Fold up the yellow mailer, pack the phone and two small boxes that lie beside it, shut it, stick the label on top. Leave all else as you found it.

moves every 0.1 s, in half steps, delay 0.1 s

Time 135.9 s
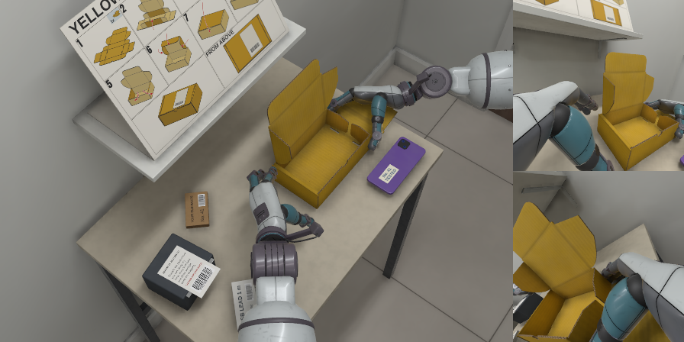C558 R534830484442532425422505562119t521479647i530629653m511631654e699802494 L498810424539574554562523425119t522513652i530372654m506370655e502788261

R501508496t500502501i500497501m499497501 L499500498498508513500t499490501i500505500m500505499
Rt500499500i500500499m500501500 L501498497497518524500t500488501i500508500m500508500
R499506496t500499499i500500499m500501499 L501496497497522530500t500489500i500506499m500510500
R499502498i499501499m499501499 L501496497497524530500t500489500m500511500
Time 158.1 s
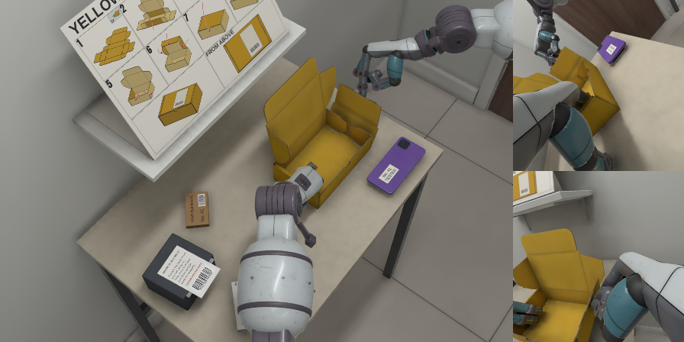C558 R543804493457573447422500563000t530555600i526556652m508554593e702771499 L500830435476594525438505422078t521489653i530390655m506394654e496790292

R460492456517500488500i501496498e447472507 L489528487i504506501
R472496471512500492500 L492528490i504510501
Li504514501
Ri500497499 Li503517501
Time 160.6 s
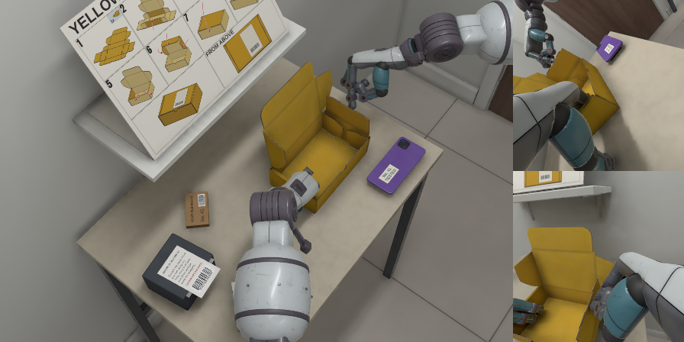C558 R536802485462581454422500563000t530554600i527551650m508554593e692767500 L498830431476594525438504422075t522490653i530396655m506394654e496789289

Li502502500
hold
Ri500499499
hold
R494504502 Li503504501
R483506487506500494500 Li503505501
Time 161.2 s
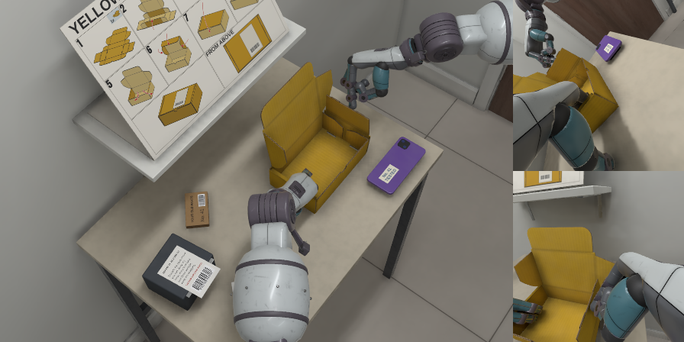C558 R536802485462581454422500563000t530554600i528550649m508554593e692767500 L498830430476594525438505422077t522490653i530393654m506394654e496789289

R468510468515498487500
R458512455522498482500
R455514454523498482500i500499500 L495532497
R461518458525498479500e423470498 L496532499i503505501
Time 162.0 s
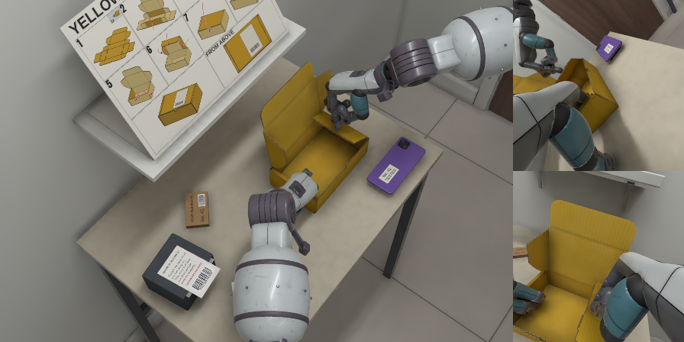C558 R526808473482596477421500562000t530554600i528550649m508554593e669759500 L498830430476594525438505422076t522490653i530393655m506394654e496789289

R482552485532500475500
R489554493532500475500i500499500e424480481
R494554500534500474500 Li503506501
R497550505534500474500i500500499
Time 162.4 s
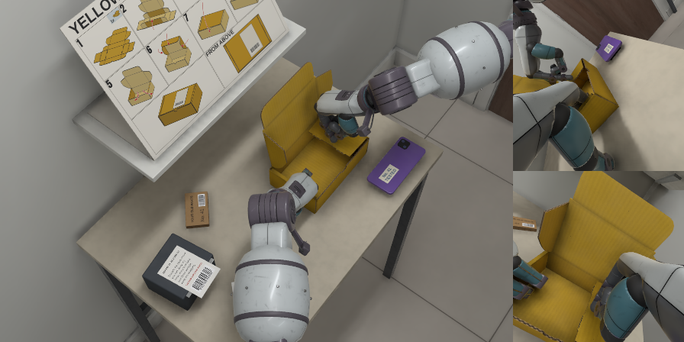C558 R524817470499600498421500562000t530554600i528550649m508554593e654756497 L498830430476594525438505422076t522490653i530394655m506394654e496789289

R500546506532500475500i500499499
R501538510532500475500i500500499 Li503507500
R504534511532502475500i500501501e439482476
R504528511527502479500e448480477
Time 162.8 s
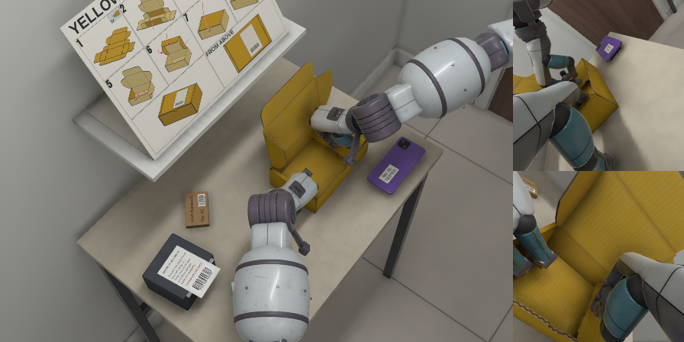C558 R525825472515597520421500562000t530554600i528549648m508554593e642754493 L498830430476594525438505422076t522490653i530394655m506394654e496789289

R501524510522500482500i500501501
R500518513515500487500
R501516515510500492500
R503510516507500496500 Li503507501
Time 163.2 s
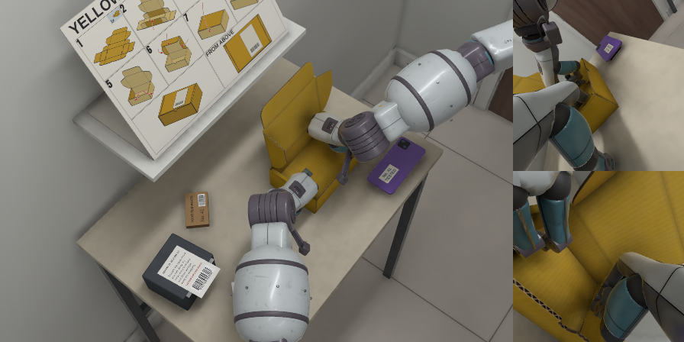C558 R527829474527590534422500562000t530554600i528550649m508554593e633751490 L498830431476594525438505422076t522490653i530394654m506394654e496789289

R508504516 Li503508501
Ri499502501
R506502513
L496532499
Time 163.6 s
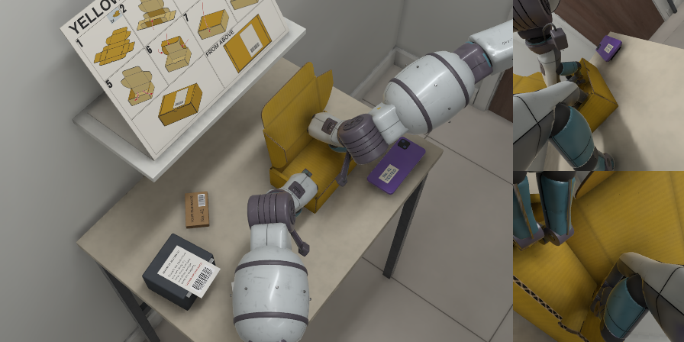C558 R528829476529588537422499562000t530554600i528548648m508554593e633751490 L498830430476594525438505422077t522490653i530392655m506394654e496789288

Li503511500
Ri499503501
Ri499504502 Li503512500
hold
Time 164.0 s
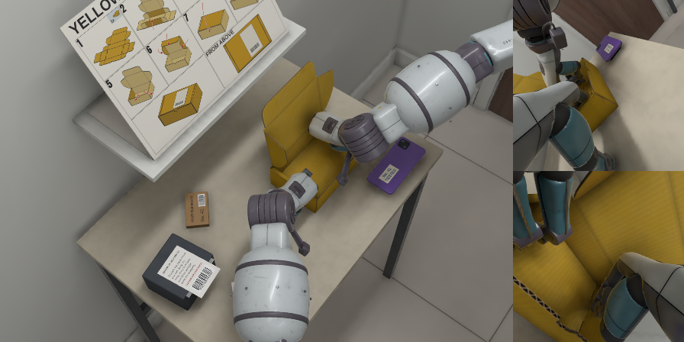C558 R528829476529588537422499562000t530554600i528548648m508554593e633751490 L498830431476594525438505422077t522490653i530392654m506394654e496789289

R503506509 Li503512500
R506506513
R508506516 Li503513500
R497504503 L495532497
R494506502i499505502 Li503514501
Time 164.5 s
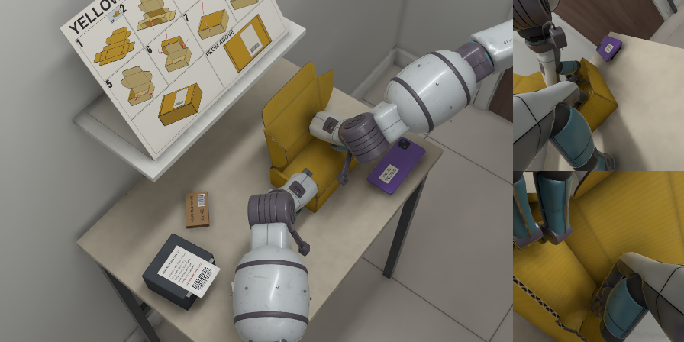C558 R528829477529588537422499562000t530554600i528548648m508554593e634751490 L498830431476594525438505422077t522490653i530392654m506394654e496789289

hold
Ri499503501 Li503513501
hold
Ri499502501
hold
R499506504i499501501
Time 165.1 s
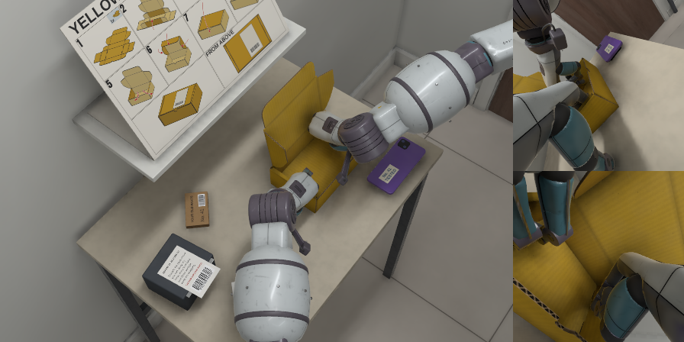C558 R528829477529588537422499562000t530554600i528550649m508554593e633751490 L498830431476594525438505422076t522490653i530394655m506394654e496789289

R503508508 Li503514500
R506508511i499500500
R509508514497500499500
R511508515
R514508516
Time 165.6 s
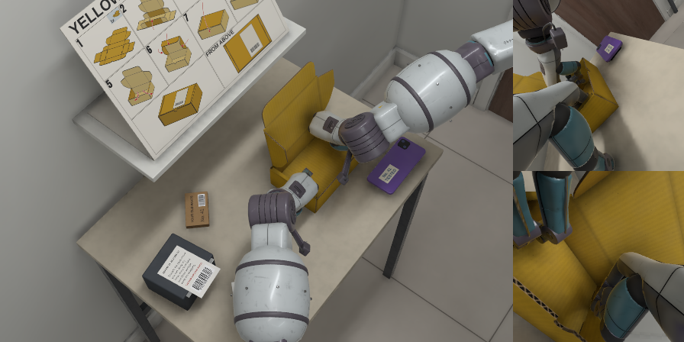C558 R528829477529588537422500562000t530554600i528549649m508554593e634751490 L498830431476594526438506422077t522490653i530393655m506394654e496789288

R514508516i499502501 Li503516499
R512508517
R512508517 Lm500501500
R512508517
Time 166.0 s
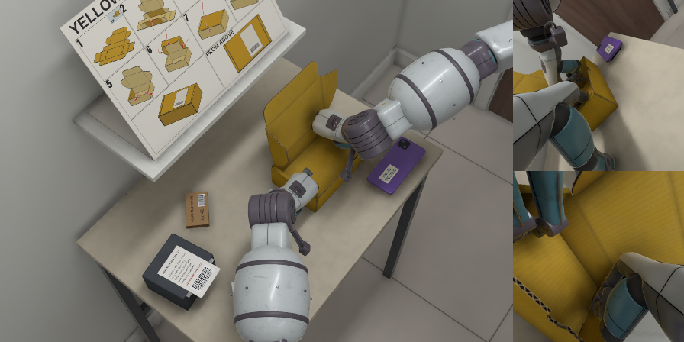C558 R530829478529589536422500562000t530554600i528548648m508554593e636752491 L498830431476594526438506422077t522490653i530393654m506393654e496789289

R511508515
R497504503i499503502 Li503516500m500501500
R494504502m501500500
Li503517500m500502500
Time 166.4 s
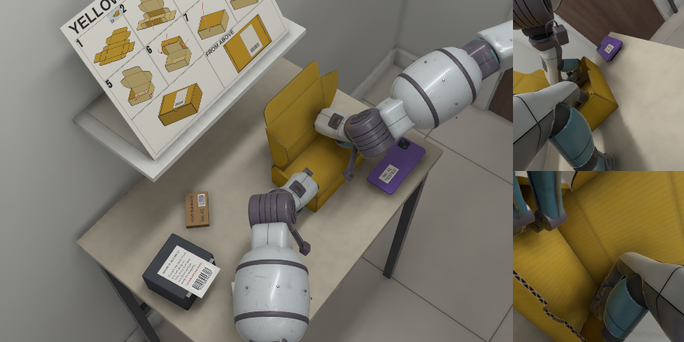C558 R531829479529588537421500562000t530554600i528549649m508554593e637752492 L498830431476594525438506422077t522490653i530393654m506394654e496789289

Lm500501500
hold
Ri500501500m500500499 Li502516500
hold
R503500501499504503500i499501500 Lm500499500
R509490495497508503500
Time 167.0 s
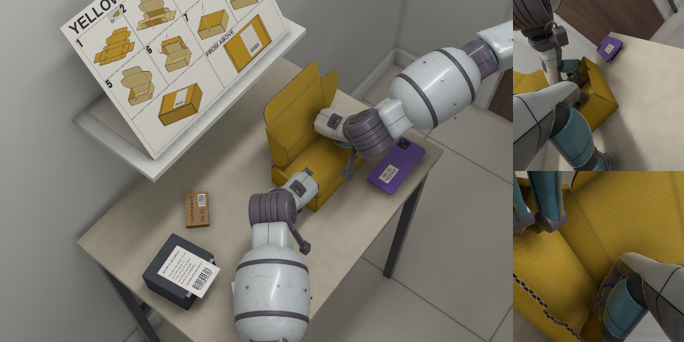C558 R531829479529588537422500562000t530554600i527551650m509554593e637752491 L498830431476594525438506422076t522490653i530394655m506394654e496789289

R511480494490508508500
R508472499482506514500i500499500
R504478507475502521500i499501501 Lm500501500
R504486511472500524500i499502501m500500501e571512525
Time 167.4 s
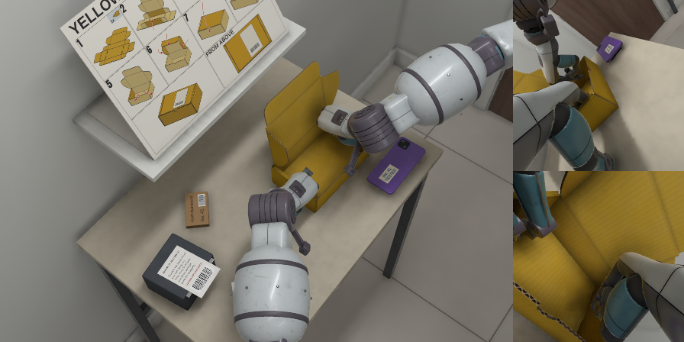C558 R533825478526592530424500565000t530554600i527552650m509554592e641752493 L498830431476594526438506422076t522490653i530394655m506393654e496789289

R506496513470500525500e575518524
R507500515468500525500e579528522
R506504513475500521500e564526517
hold
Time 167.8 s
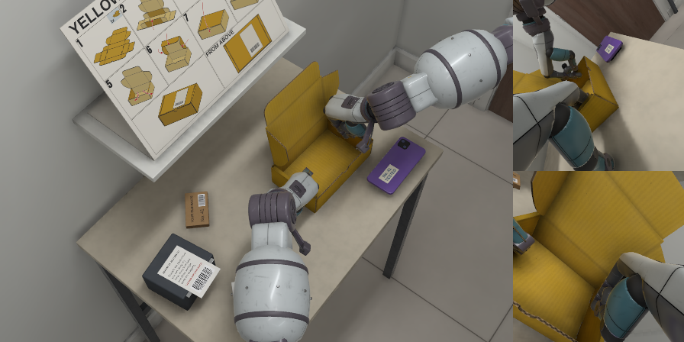C558 R533823478510599512424500565000t530554600i527553651m509554593e655755498 L498830431476594526438506422076t522490653i530394655m506394654e496790289

hold
hold
R499502504i499500500
R499484503i500500499
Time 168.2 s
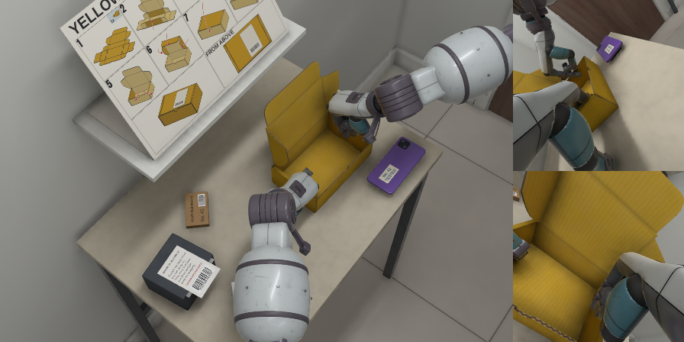C558 R533823479505600507424499565000t530554600i527553651m509554593e659757499 L498830431476594526438506422076t522490653i530394655m506394654e496790289

R496464501498500501500
R501454502489502510500i500499499 Li502516499
R507460502477502518500i499501501e556500509
R513470506470502525500i499502502
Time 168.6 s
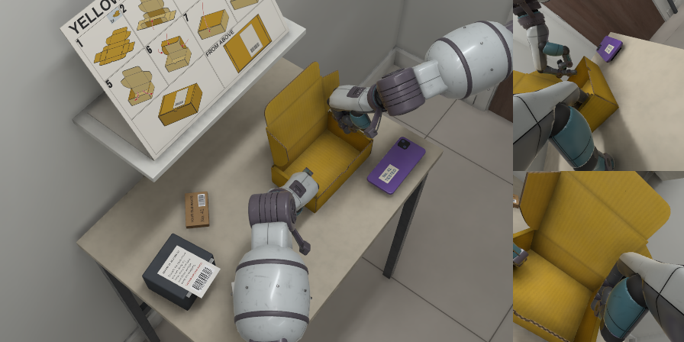C558 R534817478503600504425499566000t530555600i527553650m509554593e661756499 L498830431476594526438506422076t522490653i530394655m506394654e496789289

R515474512470502529500i499505503
R519482519470502531500i499505502
R523484526470502531500
R527486531470502531500i500502501
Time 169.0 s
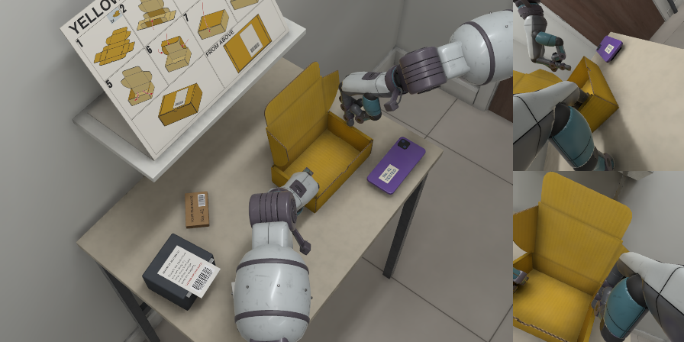C558 R536811480484598485426498567000t530555600i526558653m509554593e677760501 L498830431476594525438505422076t522490653i530395654m506394654e496789289

R525486532471502533500i500499500e594526496
R525488532471502533500i500499500e590522493 Li501515500
R524490534470502531500i500499500
R521494546467498528500
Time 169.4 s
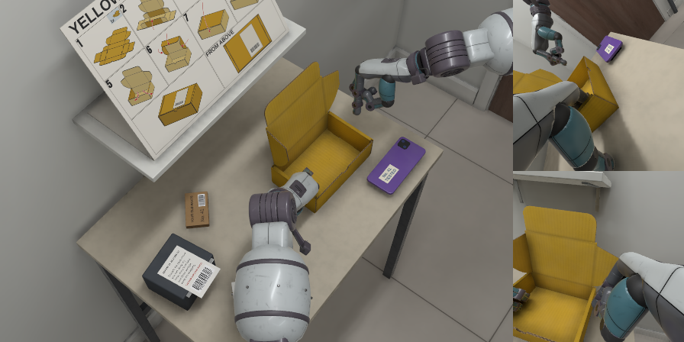C558 R541807485464587468427495569000t530554600i526559654m509554593e695765500 L498830431476594525438505422076t522490653i530395654m506394654e496790289

R518498560466496524500
R515500571463494523500
R505502574465494522500 Li503516500
R469504573474496517500
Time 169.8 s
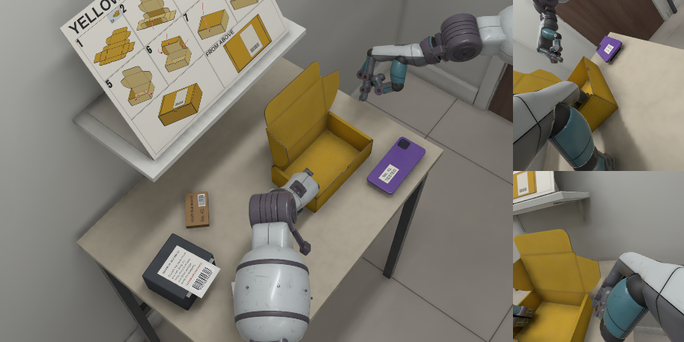C558 R546805494451571449427498568000t530554600i526559654m509554593e706770498 L498830431476594525438505422076t522490653i529394654m506394654e496790289

R431506567485498511500e434530509
R409508551490498508500e415520511
R415508535493500504500e418516508 Li503515500
R437506500 Li502515500
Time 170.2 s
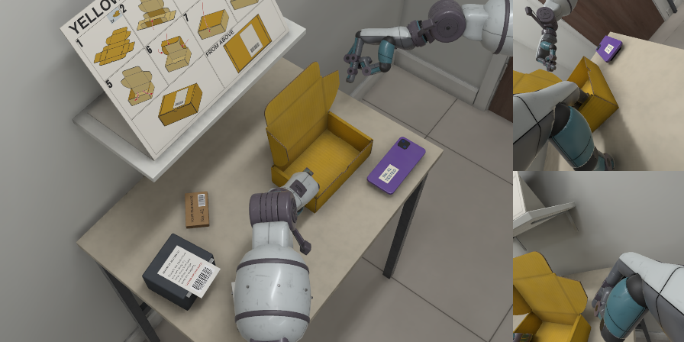C558 R536805507446558439425500566000t530554600i526559654m509554593e697775499 L498830431476594525438505422076t522490653i530395655m506394654e496789289

R461502471
R496498455
R523496455503502501500
R535496453503506503500
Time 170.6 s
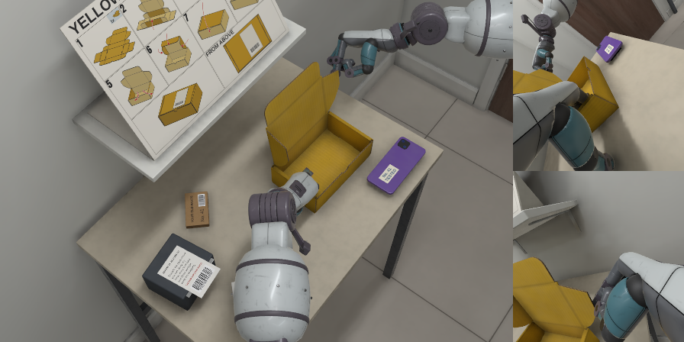C558 R528804504446557438425500566000t530554600i526559654m509554593e690776500 L498830431476594525438506422076t522490653i530395655m506394654e496789289

R529498448504510505500
R515500451506514504500e533470498
R503502457506514506500i500499500e518482498 Li502513499
R496502461507514508500 Li502511499
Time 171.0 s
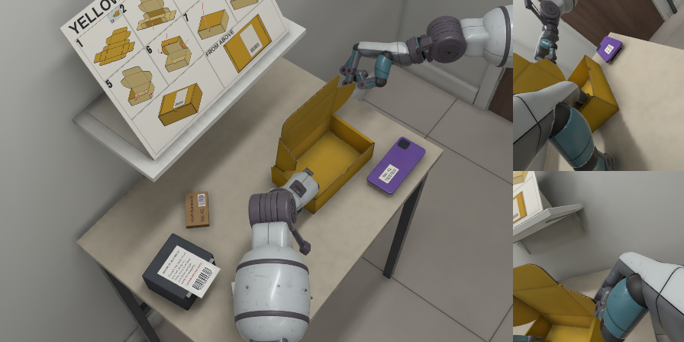C558 R535803494440557444430496571000t530554600i526560654m509554593e700772499 L498830431476594525438505422074t522490653i530397655m506394654e496789289

R489504461507516508500
R481502460509520510500 Li502507500
R472502459510524511500 Li503503501
R460504461513526513500 Li503499502
